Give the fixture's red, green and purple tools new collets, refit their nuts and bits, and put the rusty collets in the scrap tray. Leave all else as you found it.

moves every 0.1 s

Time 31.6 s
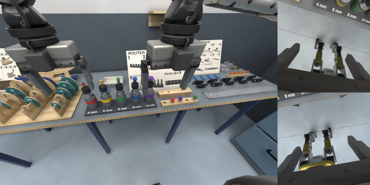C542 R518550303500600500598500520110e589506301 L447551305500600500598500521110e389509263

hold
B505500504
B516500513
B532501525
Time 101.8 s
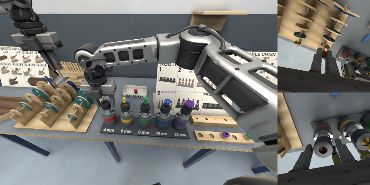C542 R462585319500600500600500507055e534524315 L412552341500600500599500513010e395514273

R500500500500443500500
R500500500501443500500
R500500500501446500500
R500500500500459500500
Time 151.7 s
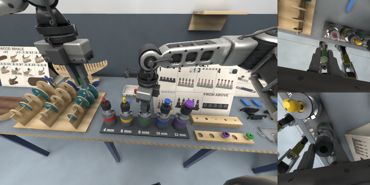C542 R506585316500600499527501596041e578524312 L452552314500600500600500494015e395510271

hold
hold
R500500500500500500513
hold
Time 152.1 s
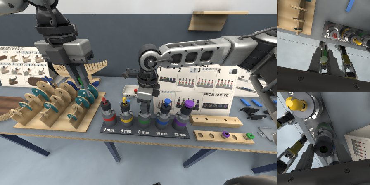C542 R506585316500600499525501597054e578524312 L452552314500600500600500494015e395510271

hold
hold
R500500500500512500500
R500500500500535500500
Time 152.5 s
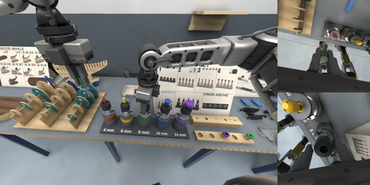C542 R506585316500600500538500593054e578524312 L452552314500600500600500494015e395510271

R500500499500551500500e499494499
R500500499500556500500
R500499500500557500500
R500500500500557500500
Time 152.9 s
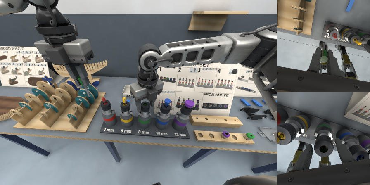C542 R506585316500600500594500535054e578522312 L452551314500600500600500494015e395510271

R500500500500557500500e499493499
R500500500500557500500
R500500500500557500500
R500500500500557501500e501493498
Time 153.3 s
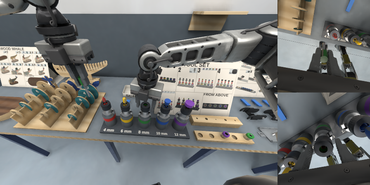C542 R506585316500600500589500454054e577520312 L452552314500600500600500494015e395510271

R500500500500557501500
R500500500500557500500
R500500500500557500500
R500500500500557500500e499494499
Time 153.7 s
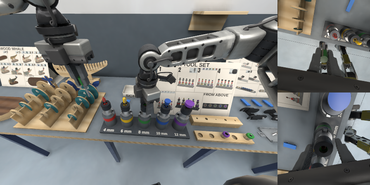C542 R506585316500600500535500406054e577518311 L452552314500600500600500494015e395510271

R500500500500557501500
R500499500500556501500e499490497
R500500500499556500500
R500500500499557500500
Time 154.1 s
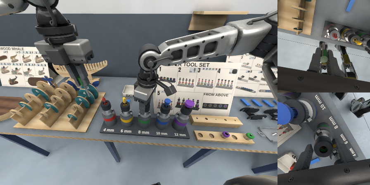C542 R506585316500600500446500416054e576514310 L452552314500600500600500494015e395510271

R500500500500557500500
R500500500500557500500
R500500500500557500500e498489497
R500500500500557500500
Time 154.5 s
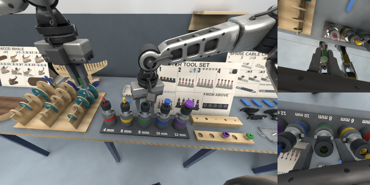C542 R506585316500600500401500485054e575511310 L452552314500600500600500494015e395510271

R500500500500557500500
R500500500500557500500
R500500500500557500500
R500500500500557500500e496488496
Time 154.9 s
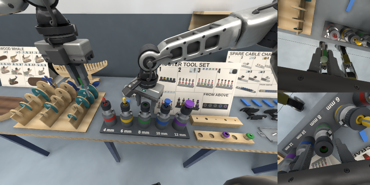C542 R506585316500600500416500555054e574508309 L452552314500600500600500494015e395510271

R500500500500553500500
R500499500500547500500
R500500500500534500500
R500500500500516500500
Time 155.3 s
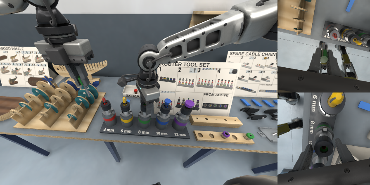C542 R506585316501600500471500596054e573504307 L452552314500600500600500494015e395510271

hold
hold
R500500500500500500460
R500500500500500500460
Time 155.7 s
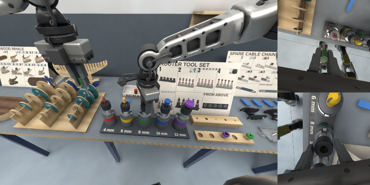C542 R506585316500600500472500596040e572504307 L452552314500600500600500494015e395510271

R500500500500500500460
R500500499500500500490
R500500499500488500490
R500500499500467500490
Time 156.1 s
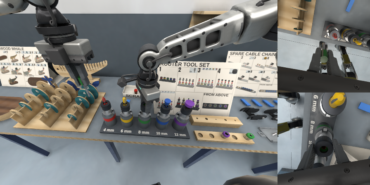C542 R506585316500600500460500592040e573504307 L452552314500600500600500494015e396510271

R500500500500452500500
R500500500500448500500
R500500500500447500500e503507502
R500500500500447500500
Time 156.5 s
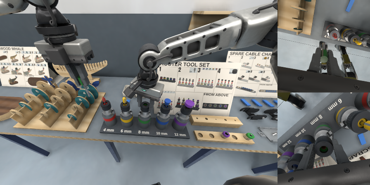C542 R506585316500600500408500538040e574508309 L452551314500600500600500494015e395510271

R500500500500447500500
R500500500500447500500
R500500500500446500500
R500500500500446500500e501505502
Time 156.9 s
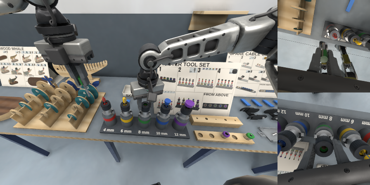C542 R506585316500600500404500471040e576512310 L452551314500600500600500494015e395510271

R500500500500447500500
R500500500501447500500
R500500500501447500500
R500500500501447500500
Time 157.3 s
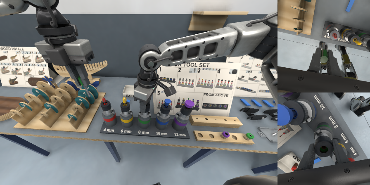C542 R506585316500600500461500408040e577515311 L452552314500600500600500494015e395510271

R500500500500447499500e500504501
R500500500500446500500
R500500500501446500500
R500500500501447500500
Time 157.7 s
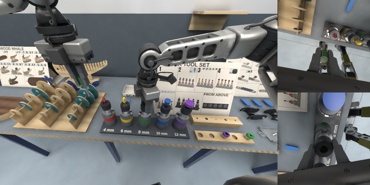C542 R506584316500600500538500407040e577518311 L452551314500600500600500494015e395510271

R500500500500447500500e500504501
R500500500500447500500
R500500499501446500500
R500500499500446500500
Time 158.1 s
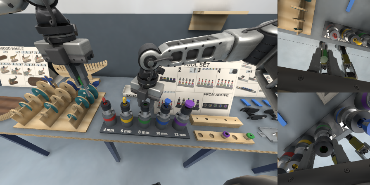C542 R506584316500600500592500461040e577520312 L452551314500600500600500494015e396510271

R500500499500447500500e500504501
R500499500500447500500
R500498500500447500500
R500498500500447500500e501502500
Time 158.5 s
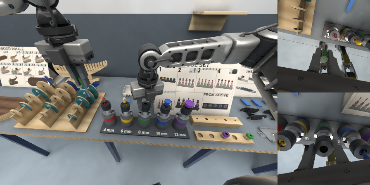C542 R506585316500600500593500537040e577522312 L452552314500600500600500494015e395510271

R500497500500447500500
R500497500500447500500
R500498500500458500500
R500499500500479500500
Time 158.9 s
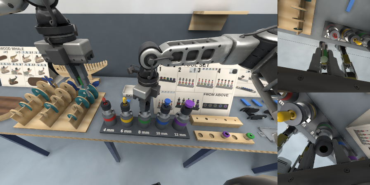C542 R506583316500600500551500586040e578524312 L452552314500600500600500494015e395510271

hold
hold
R500487501500501500500
R499474502500503500500
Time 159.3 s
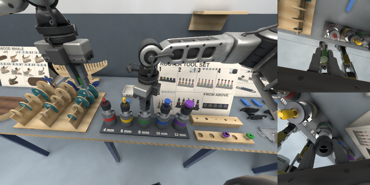C542 R506580316500600500550500586040e578523312 L452552314500600500600500494015e395510271

R499471505500509500500
R498479508500515500500e496487498
R498490510500518500500e497491499
R498500510500519500500e497496500
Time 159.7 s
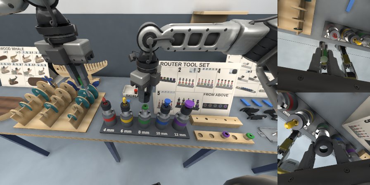C542 R505573319500600499568500573040e577518311 L452552314500600500600500494015e396510271

R498504510500519500500
R498505511501519500500
R498505510501519500500
R498505510500519500500
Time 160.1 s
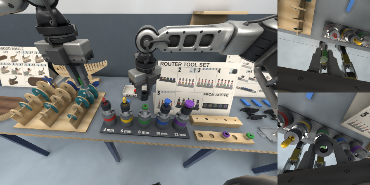C542 R504575324500600500586500551040e576518312 L452552314500600500600500494015e395510271

R498504510500518500500
R498504510500518500500
R498505510500519501500
R498505510500519501500
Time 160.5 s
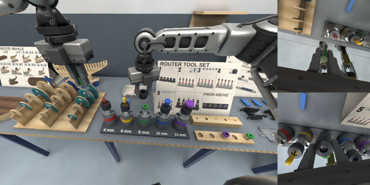C542 R503577328500600500597500526040e574519313 L452552314500600500600500494015e396510271

R498505510500518500500
R498505510500518500500
R498504510500519500500e495498501
R498504510500519500500e495498501
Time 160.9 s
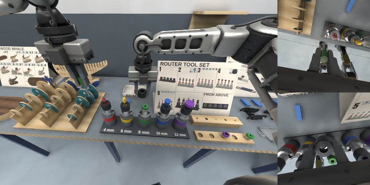C542 R503579332500600500600500502040e572520313 L452552314500600500600500494015e395510271

R498504510500518500500e495499501
R498505510500518500500
R498504510501519500500
R498504510501519500500
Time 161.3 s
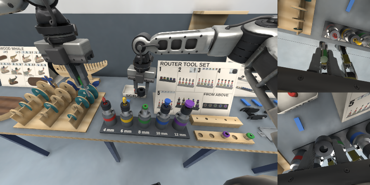C542 R502581337500600500596500471040e570520314 L452551314500600500600500494015e395510271

R498505510500518500500
R498505511500518500500
R498505510500519500500
R498504510500519501500
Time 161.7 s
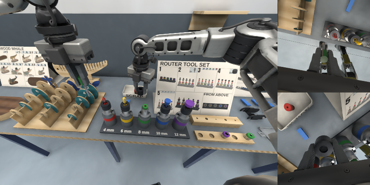C542 R501583341500600500586500449040e568521315 L452551314500600500600500494015e396510271

R498504510500518501500
R498505510500518500500
R498507510500519500500
R498510510500518500500
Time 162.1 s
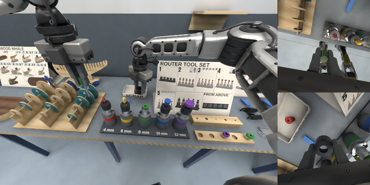C542 R500586346500600500566500425040e565522315 L452551314500600500600500494015e396510271

R499524509500516500500
R498540507500513500500e492516504
R499549504500508500500e492519504
R500550502
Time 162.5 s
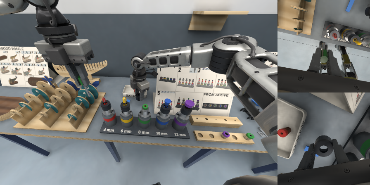C542 R500604348500600499553499415040e562529317 L452552314500600500600500494015e396510271

R500545500
R500537500501500500500
R500525500
R500515500
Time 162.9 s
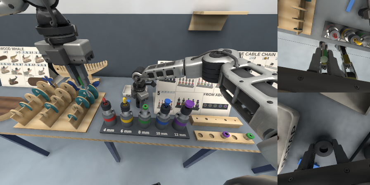C542 R500618348500600500553500415040e560537318 L452552314500600500600500494015e395510271

R500506500
hold
hold
R500501499500500500516
hold
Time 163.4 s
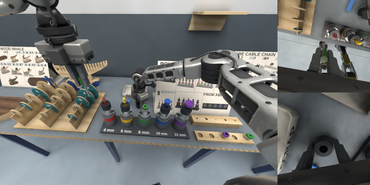C542 R500619348500600500553500415056e560538318 L452552314500600500600500494015e395510271

hold
hold
R500492500
R500479500
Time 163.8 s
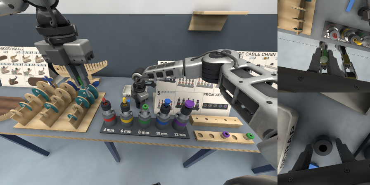C542 R500617348500600500553500415056e560537318 L452552314500600500600500494015e395510271

R500464499
R501453495
R503447490500500500488
R504448483
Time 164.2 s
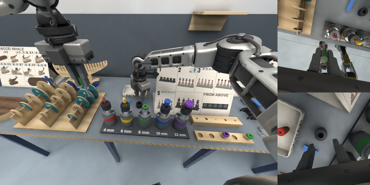C542 R500600346500600501553501415044e564528317 L452552314500600500600500494015e395510271

R505451475
R506456468e515473491
R507461462e517474489
R508466457
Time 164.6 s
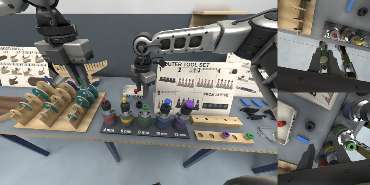C542 R503578331500600501553501415044e571516313 L452552314500600500600500494015e395510271

R509475456
R509486458
R506503469
R502523485
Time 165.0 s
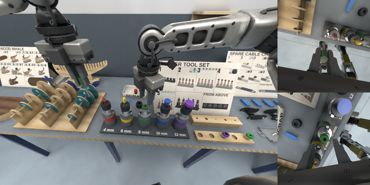C541 R506575316500600501553501415044e577512309 L452551314500600500600500494015e395510271

R500531497
R500524500
R500512500
R500505499
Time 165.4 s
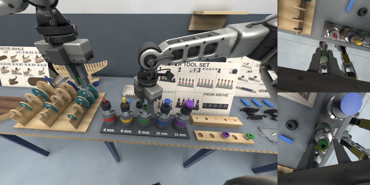C541 R506584316500600500553500415044e577517311 L452552314500600500600500494015e395510271

hold
hold
R500499501499500500460
R500499501500500500460
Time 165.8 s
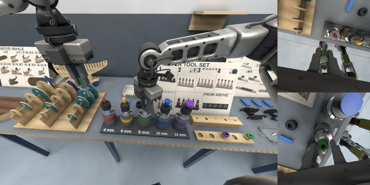C542 R506584316500600500553500415023e577517311 L452552314500600500600500494015e395510271

R500500500500500500468
hold
hold
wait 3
R500501500e501496499
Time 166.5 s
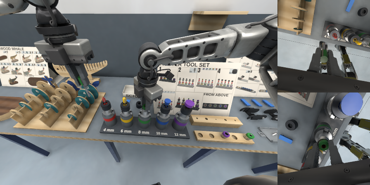C542 R506584316500600500553500415023e577517311 L452552314500600500600500494015e395510271

hold
hold
R500487500
R500471500
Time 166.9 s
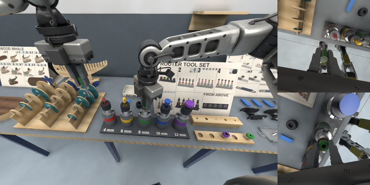C542 R506580316500600500553500415023e577515310 L452552314500600500600500494015e395510271

R500455500
R500447501
R498444506501500500500
R495450514501499501500e493479493
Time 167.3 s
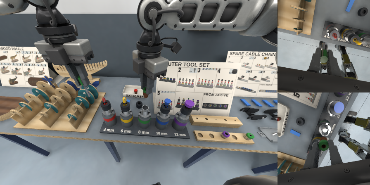C542 R506561317500600501553501415023e577507307 L452552314500600500600500494015e395510271

R488471530502498501500
R483494545504497502500
R481512552505497502500
R481519552506497503500
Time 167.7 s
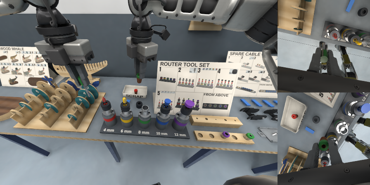C542 R499556336497600505556506418023e570506309 L452552314500600500600500494015e395510271

R481522551506497503500
R481523552506497502500
R481525552506497502500
R481528550506497502500
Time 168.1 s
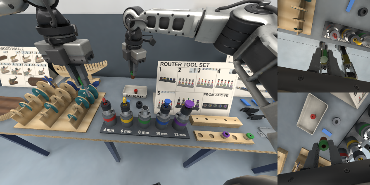C542 R491566357493599512559514421023e559514314 L452552314500600500600500494015e396510271

R483534545506497502500
R485540540505497502500
R488546532504498501500
R491552525503499501500
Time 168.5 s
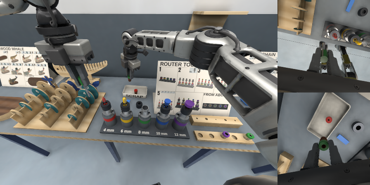C542 R485583373491598517562519424023e546525317 L452552314500600500600500494015e395510271

R495556516503499501500
R498556508
R499551503
R499543501
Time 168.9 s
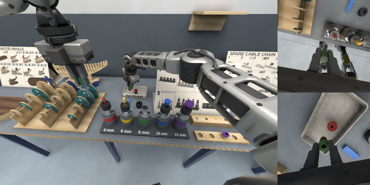C542 R484605376490598519562521425023e542538317 L452552314500600500600500494015e395510271

R499529500
R500517499
R501508500
hold
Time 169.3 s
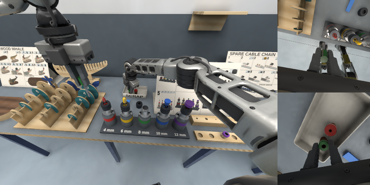C541 R484612376490598520562522425023e540542317 L452552314500600500600500494015e395510271

R500501500
hold
R500501499500500500512
hold
hold
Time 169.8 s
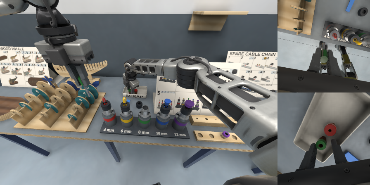C542 R484612376490598520562522425035e541542317 L452552314500600500600500494015e395510271

hold
R500498501
R500486501e500489501
R500471500
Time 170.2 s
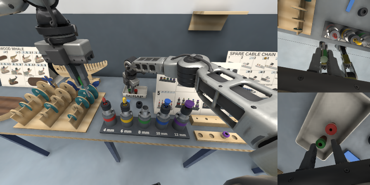C542 R484608376490598520562522425035e541541317 L452552314500600500600500494015e395510271

R500456500
R500448499
R501444499
R504445497499500500507
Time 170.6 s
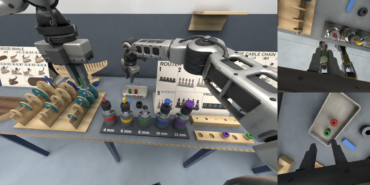C542 R484586376490597520562522425035e543529317 L452552314500600500600500494015e395510271

R512448493
R522453488499500499500
R534466481499500499500
R543480476498500499500
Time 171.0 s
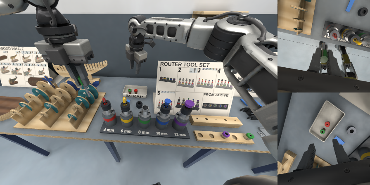C541 R495569370490598519562520425042e555519316 L452552314500600500600500494015e396510271

R548495474497500499500
R549504473497500499500
R550509472498500499500e552498484
R550510472498500498500
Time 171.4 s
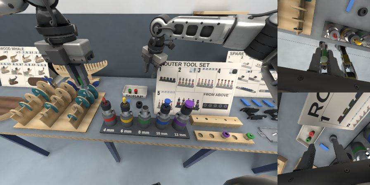C542 R513569360491598516563518424042e578516310 L452552314500600500600500494015e395510271

R549510472497500498500
R549511473497500499500
R550511473497500499500
R550511472497500499500
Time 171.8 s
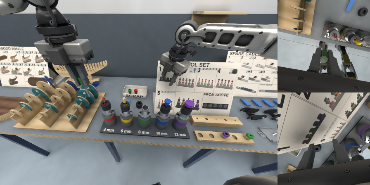C542 R537574346493599513563514424042e598520300 L452552314500600500600500494015e395510271

R549511472497500498500
R549511473
R549510473498500499500
R549509473497500499500
